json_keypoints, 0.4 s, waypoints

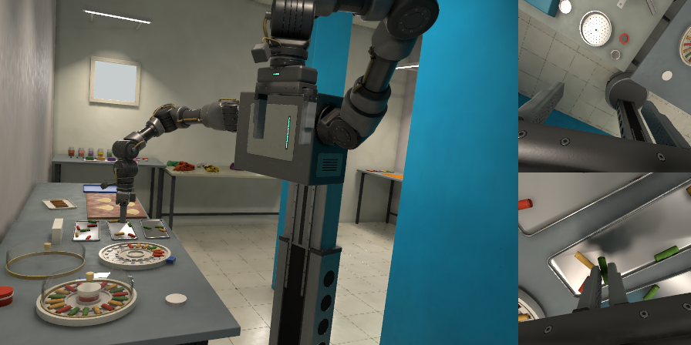R 337 -604 60, 0 0 -100, -53 -85 0, 10. L 488 403 486, 0 0 -100, 0 -100 0, 110. Base. Camera 1010 930 509, -67 -73 -13, -75 66 9
{"right": {"points": [337.2, -603.1, 180.2, 345.2, -590.7, 60.1, 329.2, -616.6, 60.3]}, "left": {"points": [488.5, 403.2, 606.0, 488.3, 338.2, 486.0, 488.4, 468.2, 486.0]}, "base": [0.0, 0.0, 0.000]}

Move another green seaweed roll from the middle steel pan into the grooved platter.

{"right": {"points": [388.7, -478.9, 179.8, 401.6, -471.5, 59.8, 376.1, -487.3, 59.8]}, "left": {"points": [488.3, 403.5, 606.0, 488.2, 338.4, 486.0, 488.3, 468.4, 486.0]}}
